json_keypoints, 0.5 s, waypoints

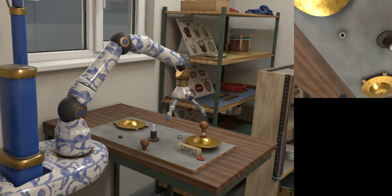R 570 -160 989, 0 0 -100, -54 84 0, 142, tips 0 -108 127, 95 55 129, -94 55 129. Base. Camera -712 -1019 1433, 75 62 -23, 65 -76 3
{"arm": {"points": [569.7, -159.7, 1108.5, 613.1, -228.4, 988.7, 525.9, -91.8, 988.4], "thumb": [0.0, -108.5, 127.3], "index": [95.0, 55.1, 128.9], "middle": [-94.3, 54.6, 129.5]}, "base": [0.0, 0.0, 0.000]}

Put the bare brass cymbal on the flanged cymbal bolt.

{"arm": {"points": [563.3, -92.6, 1098.5, 599.8, -165.2, 978.7, 526.8, -20.5, 978.4], "thumb": [0.0, -97.3, 137.2], "index": [84.4, 48.2, 136.7], "middle": [-85.5, 49.5, 136.0]}}
